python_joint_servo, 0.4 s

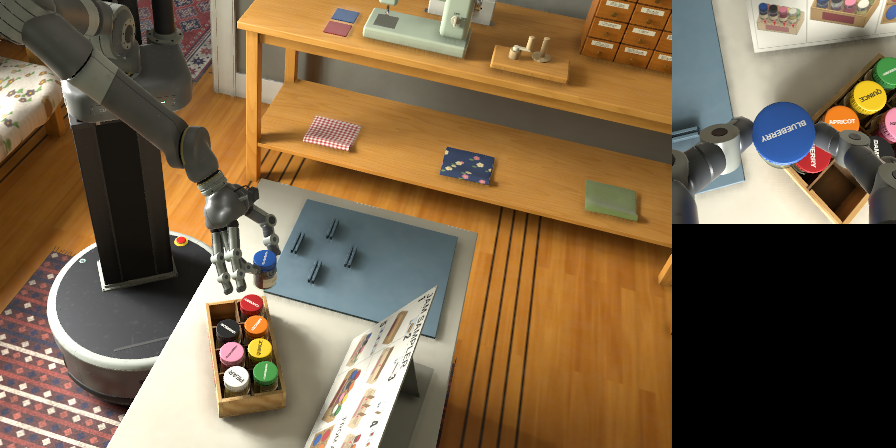R joints 34 53 55 129 38 -31 22, 602 219 975, 55 41 -73, 60 -80 0, 43, tips 0 -35 176, 30 104 172, 0 32 178, -30 95 176. Torso joints 854. Base. Camera 1603 -92 2087, -65 31 -69, 35 93 8
arm.servo_j([0.592, 0.930, 0.965, 2.244, 0.666, -0.536, 0.392])
arm.gripper.move(0.043)
arm.move_thumb(0.000, -0.035, 0.176)
arm.move_index(0.030, 0.104, 0.172)
arm.move_middle(0.000, 0.032, 0.178)
arm.move_ring(-0.030, 0.095, 0.176)
torso.move(0.854)
base.move(0.000, 0.000, 0.000)

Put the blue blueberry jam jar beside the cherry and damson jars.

arm.servo_j([0.782, 0.944, 0.949, 2.246, 0.525, -0.409, 0.315])
arm.gripper.move(0.029)
arm.move_thumb(0.000, -0.020, 0.172)
arm.move_index(0.030, 0.100, 0.175)
arm.move_middle(0.000, 0.010, 0.171)
